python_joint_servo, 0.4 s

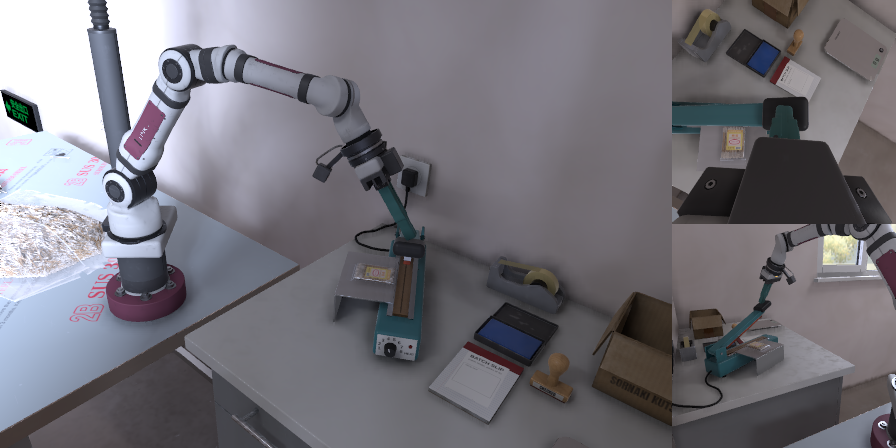R joints 27 28 71 -14 55 -25, 519 -269 229, 50 -26 -83, -32 -94 10, 0. Camera 323 -984 628, 9 88 -47, 100 -8 5
arm.servo_j([0.480, 0.484, 1.236, -0.249, 0.958, -0.436])
arm.gripper.move(0.000)

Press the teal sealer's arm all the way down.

arm.servo_j([0.455, 0.375, 1.164, -0.322, 1.165, -0.478])
arm.gripper.move(0.053)
